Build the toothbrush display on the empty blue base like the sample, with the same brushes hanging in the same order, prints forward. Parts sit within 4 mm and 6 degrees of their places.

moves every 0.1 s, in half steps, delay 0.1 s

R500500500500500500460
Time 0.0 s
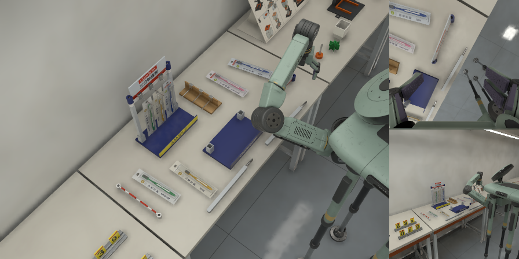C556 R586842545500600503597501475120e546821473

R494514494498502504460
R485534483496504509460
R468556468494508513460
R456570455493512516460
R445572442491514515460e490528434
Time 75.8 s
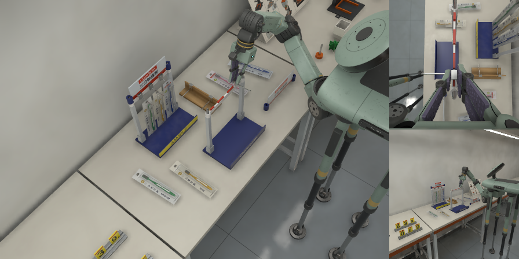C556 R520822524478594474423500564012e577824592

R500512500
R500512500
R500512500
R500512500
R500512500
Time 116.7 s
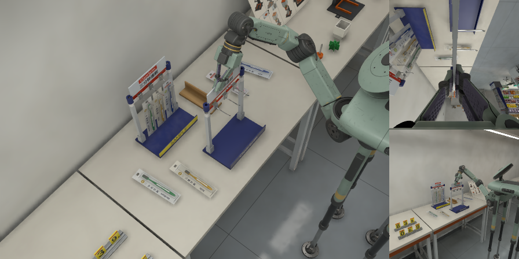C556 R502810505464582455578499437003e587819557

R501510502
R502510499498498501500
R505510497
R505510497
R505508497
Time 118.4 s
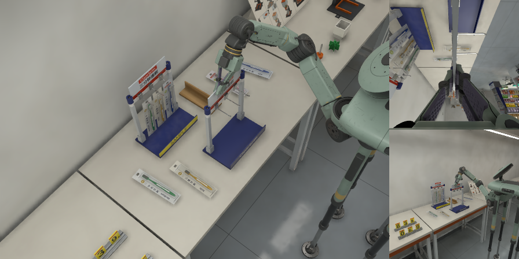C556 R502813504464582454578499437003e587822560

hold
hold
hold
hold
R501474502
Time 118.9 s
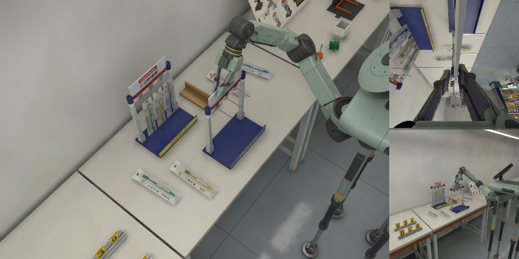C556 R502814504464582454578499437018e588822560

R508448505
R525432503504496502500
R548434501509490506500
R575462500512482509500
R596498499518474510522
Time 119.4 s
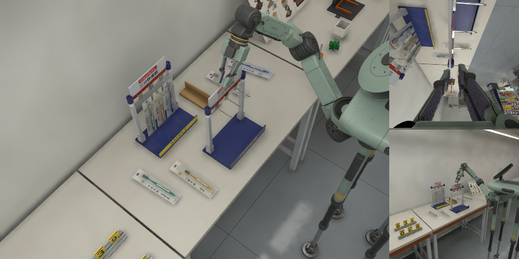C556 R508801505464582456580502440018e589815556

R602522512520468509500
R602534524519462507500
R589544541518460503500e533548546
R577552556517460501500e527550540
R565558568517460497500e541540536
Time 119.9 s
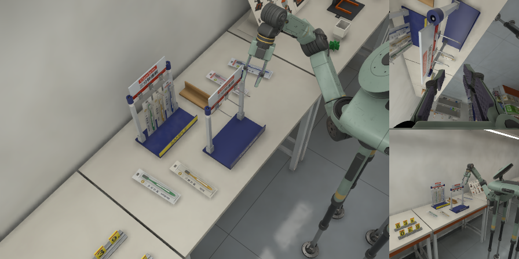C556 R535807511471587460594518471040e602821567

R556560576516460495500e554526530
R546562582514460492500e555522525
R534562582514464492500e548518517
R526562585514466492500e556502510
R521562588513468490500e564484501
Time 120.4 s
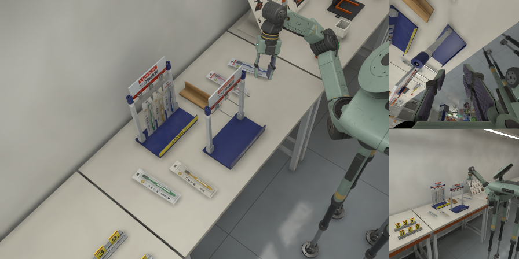C556 R548824532488593465598516508040e615829574

R517562588511468491500e557476493
R512562591510466494500e546478491
R505560591511468495500e530480491
R500560592512468497500e515486493
R494558589511468498500e501494497
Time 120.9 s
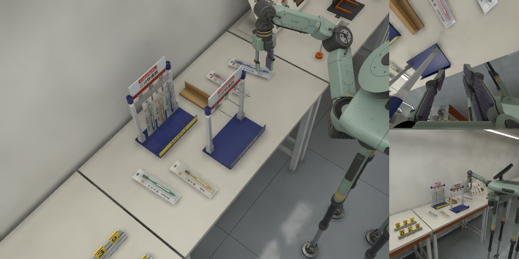C556 R551840556504596472593507537040e628825574

R489558589508468498500e490502499
R485558589509470499500e482510504
R480558590507470500500e474514507
R473556590507470500500e465520508
R469556590508470502500e456526508
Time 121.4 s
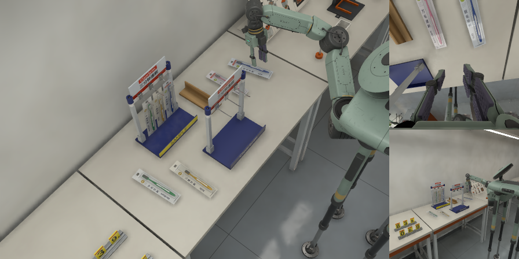C556 R548855580512597480578503562040e625826574

R465556588507470503500e451530509
R462554587505470504500e447528505
R459556589505470504500e441524499
R459556586507472503500
R461556578507474503500
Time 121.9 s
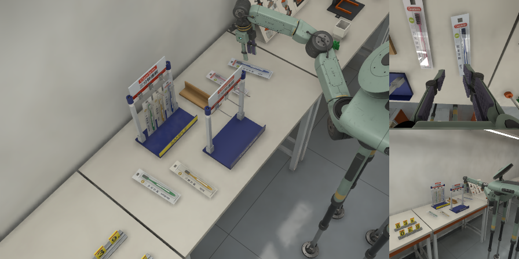C556 R540869601515598486561502579040e611833575

R465560569504476502500
R477558542504484502500
R488546519
R496526505
hold
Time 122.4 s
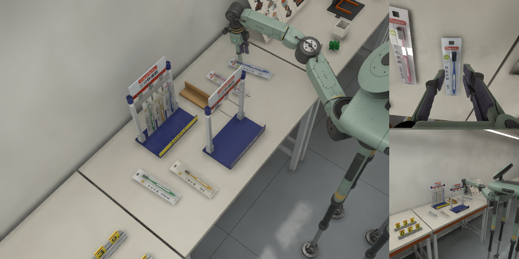C556 R534883616516598491547500588040e600841575

R497502499
hold
hold
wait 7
R502516499
R503532498
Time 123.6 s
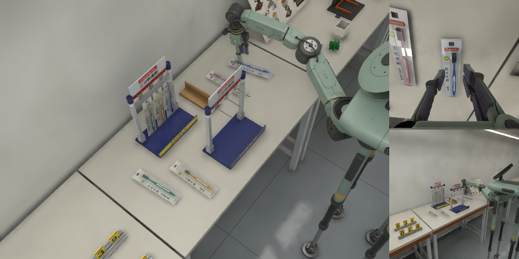C556 R534884616515599492547500588040e600841575

R504542500
R502540499498498501500
R503536498
R502530499
R502518499
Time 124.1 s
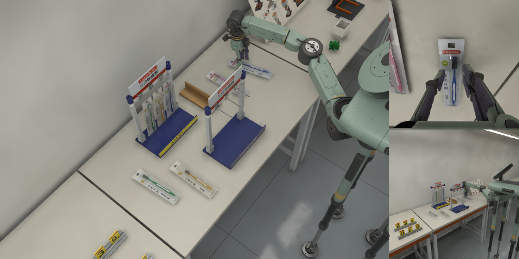C556 R534894615515598491546501589040e604846578

hold
hold
R501498502500500500482
hold
hold
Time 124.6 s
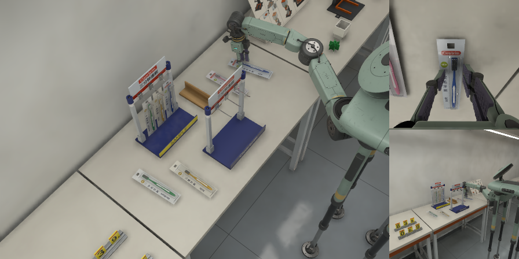C556 R535896615515599492546501589037e605847578

hold
hold
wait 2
R500500500500500500496
hold
hold
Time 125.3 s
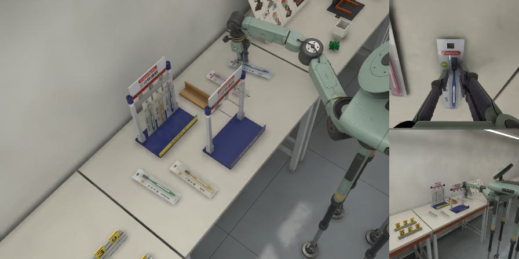C556 R535896615515598492546500589024e604847578

hold
hold
R500474500
R504446500501500502500
R523428500508502509500
R546422502514504519500
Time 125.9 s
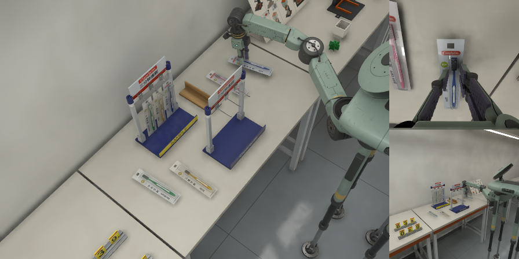C556 R535888615514599493546500589024e604844578

R572432503522506531500
R589442504526508538500
R597450501528508541500
R599448500529508543500
R600450502529508543500
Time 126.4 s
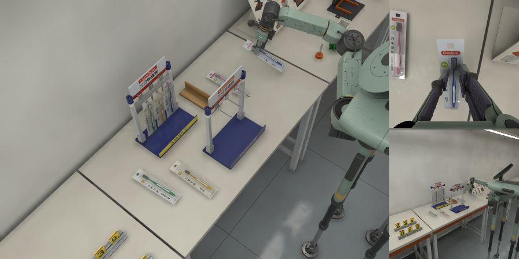C556 R556872616483597516553495585024e644835577

R600450502528508541500
R598450503528508541500e648558435
R598446503531508542500
R597446501530508540500
R593450502529508539500
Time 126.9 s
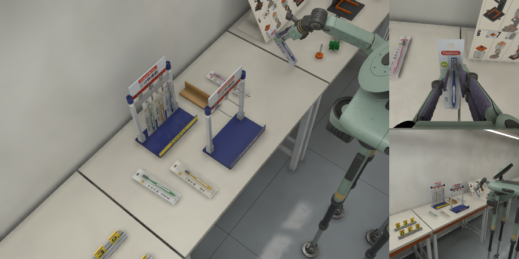C556 R580860616454579541560494579024e686846560

R572462503522506531500
R550474502515504521500
R523488500506502510500
R507498500502500503500
hold
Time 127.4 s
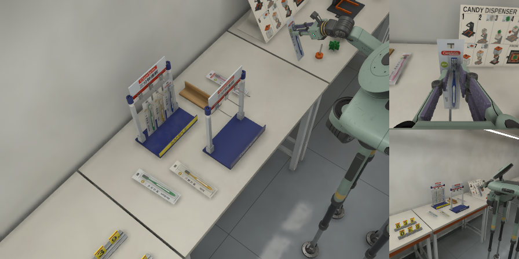C556 R597850616439556556566496575024e702862546

hold
hold
B499502500
B498505500
R499498498 B497508500
B496512500
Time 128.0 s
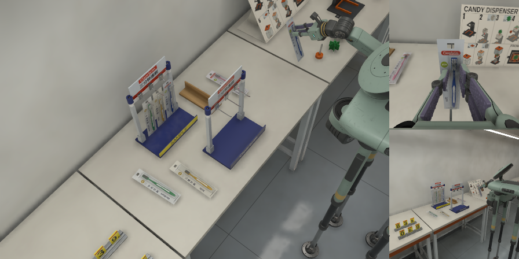C556 R597851616439557556565496576024e702863545

B495515500
B494519500
B493522500
B491525500
B490527499
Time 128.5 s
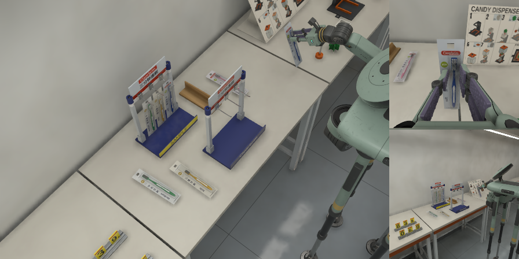C556 R593851607439557556565496576024e699862536

B489530499
B489532500
B488535500
B487538500
R500500500 B486540499
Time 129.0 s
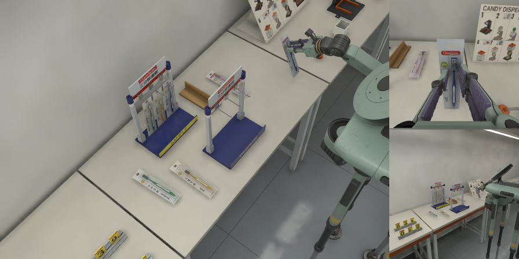C556 R588851591439557556565496576024e693862520

B486541500
B486542500
B485544500
B484544499
B484546499
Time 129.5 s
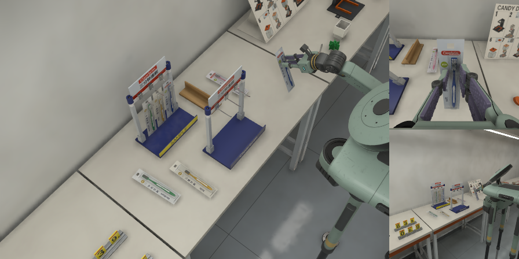C556 R579851569439557556565496575024e685862498

B484546499
B484547500
B484546500
B484545500
B484545499
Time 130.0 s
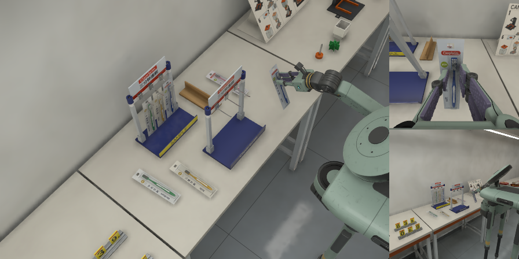C556 R570851542439557556566496575024e676862473

B485544499
B486542500
B486541500
B486539500
B487537500
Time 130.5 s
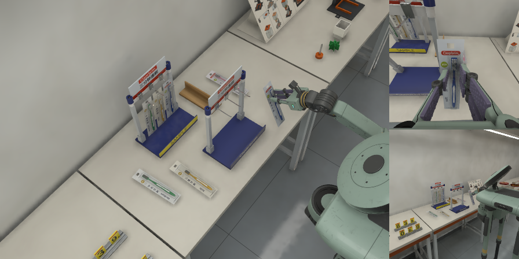C556 R562851519440557556566496575024e668862450

B488536500
B489534499
B489531499
B490527500
B491525500
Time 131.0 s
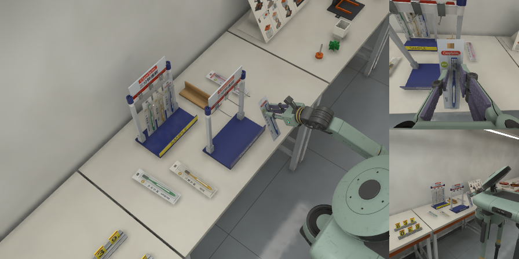C556 R555851502440557556566496575024e661862432

B492522500
B493519500
B495516500
B496512500
B497509500
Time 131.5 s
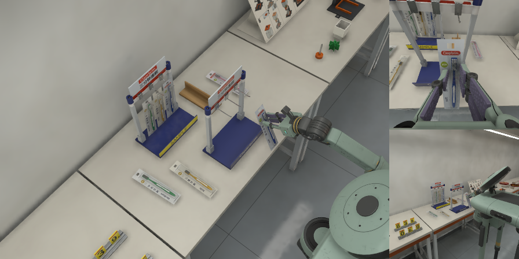C556 R551850491440557556566496575024e657862421

B498505500
hold
hold
R499500503501500502500
R496498509506500510500
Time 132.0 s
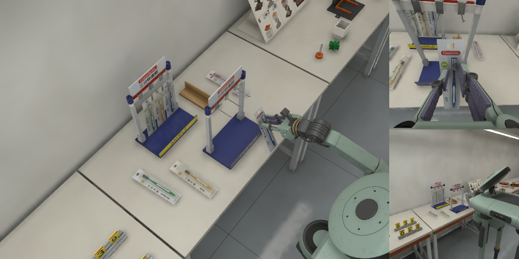C556 R551851490440557556566496575024e656862418

R494496520510498520500
R491494531517498532500
R489492540522498540500
R481494545524496542500
R476494545519496535500
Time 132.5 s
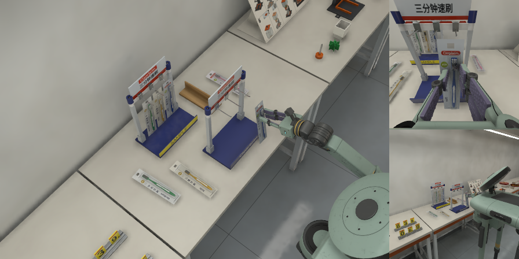C556 R549849497427531561565502576024e655878418

R474496537514500522500
R479498523
R485498514501500502500
R494500509
R498500504501500502500
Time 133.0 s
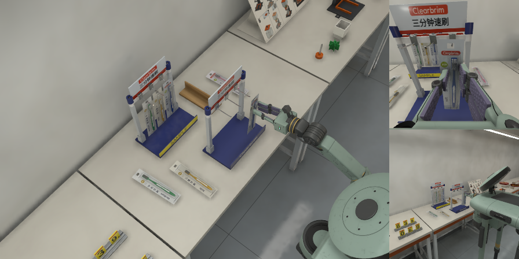C556 R543848505423516562563505577024e649890422

hold
R499500498
hold
hold
hold
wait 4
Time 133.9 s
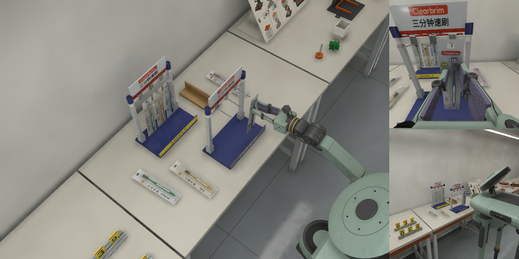C556 R543848505423516562564505577024e649891422

R489502509499500498500
R479504520
R478506521
R483506515
R487504510
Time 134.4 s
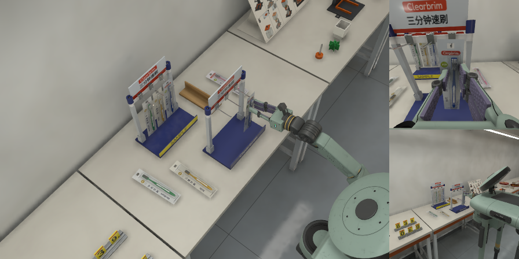C556 R539849508423517562563504577024e647889425

R487504510
R485504514
R483502515
R480500517
R480500517
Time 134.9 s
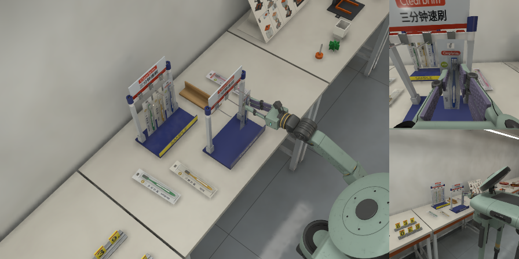C556 R535850511423517562563504577024e644889428

R483502515
R487502510
hold
hold
hold
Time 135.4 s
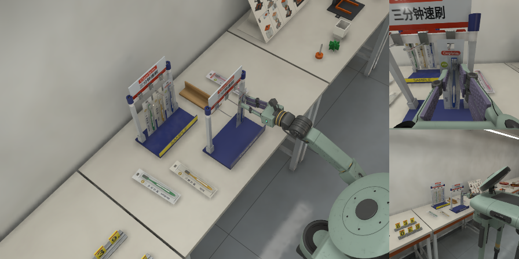C556 R532850514423517562564504577024e641888431

R500500500500500500512
hold
hold
hold
hold
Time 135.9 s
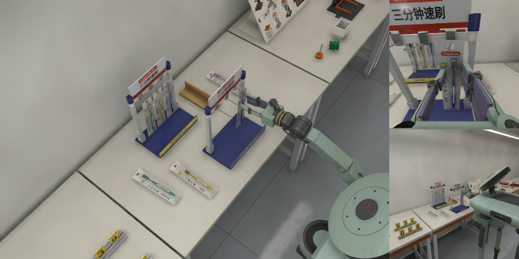C556 R532850514423516562564504577036e641888431

hold
hold
hold
hold
hold
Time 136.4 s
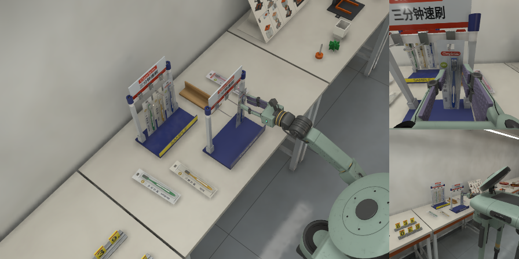C556 R532850514423516562564504577036e641888431

hold
R518500484
R535502465497500499500e532500468
R529504437491502489500
R506510419483500476500
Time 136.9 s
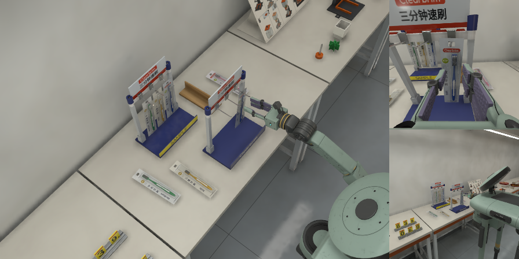C556 R535851511424517562564505577036e644889428

R475516410473498465500
R453520412469498461504
R438524414467498457500
R431526415465498455500
R426526421465498455500
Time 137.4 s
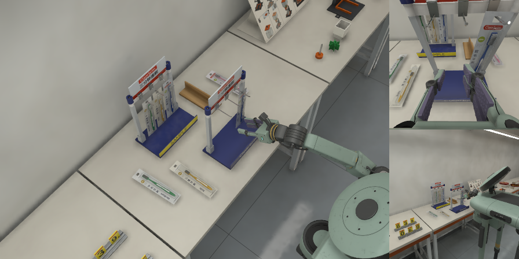C556 R528855488434552554565503576040e645866431

R424528430464498457500
R417530438465498458500
R411532447468498459500
R408532458469500461500
R407532468469500461500
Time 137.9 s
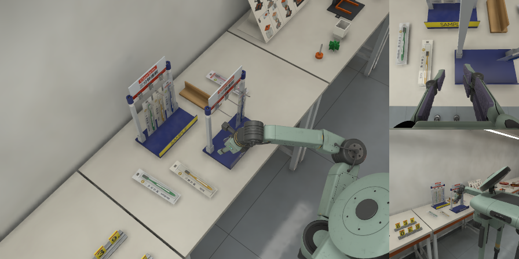C556 R505864469464589528564502576040e617838445

R404534477470498462500
R402536485472498466500
R401534493473498467500
R400536498475500466500
R408540503477500470500
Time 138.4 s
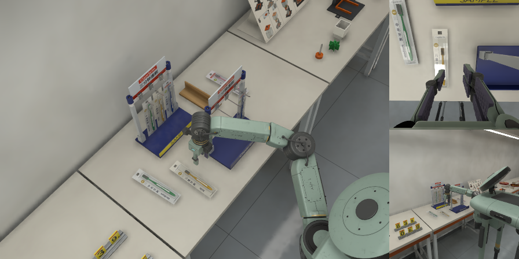C556 R479873465497600501564501577040e572832450

R418544504480498475500
R450546503489498486500
R479546501499500494500
R498530504
R499512503
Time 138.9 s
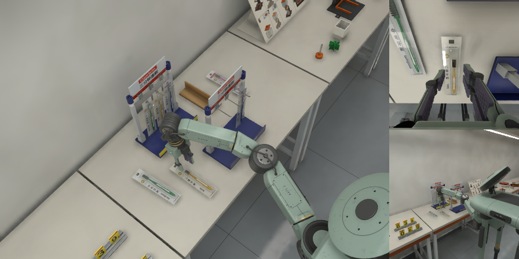C556 R465884465514598488564500577040e540840442

hold
R500500500
hold
hold
hold
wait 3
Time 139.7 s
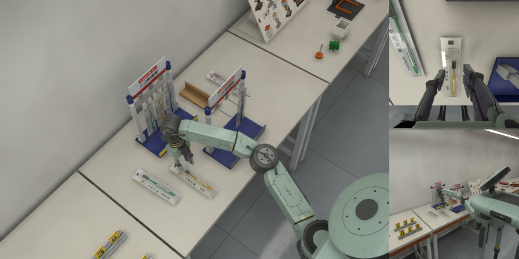C556 R465884465513599489564500577040e541841443

hold
R500516500
R500530500497500499500
R502542499
R501542497500498500500
R499538498
